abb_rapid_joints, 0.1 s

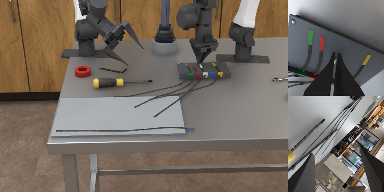R joints 27 -36 159 -1 62 29, 253 -93 81, 46 75 -47, -42 65 63, 75. L joints 53 -14 136 55 100 74, 166 136 25, 16 6 -98, -36 93 0, 6. Camera 1754 105 754, -87 -9 -48, -10 99 -1
T_ROB_R: MoveAbsJ [26.7,-35.6,158.6,-0.6,62.2,29.3], vmax, fine, tool0;
T_ROB_R: g_MoveTo 75.0;
T_ROB_L: MoveAbsJ [53.3,-14.3,136.2,55.1,99.7,73.9], vmax, fine, tool0;
T_ROB_L: g_MoveTo 5.8;

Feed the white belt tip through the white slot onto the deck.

T_ROB_L: MoveAbsJ [57.3,-15.0,137.3,55.7,100.0,80.2], vmax, fine, tool0;
T_ROB_L: g_MoveTo 4.4;
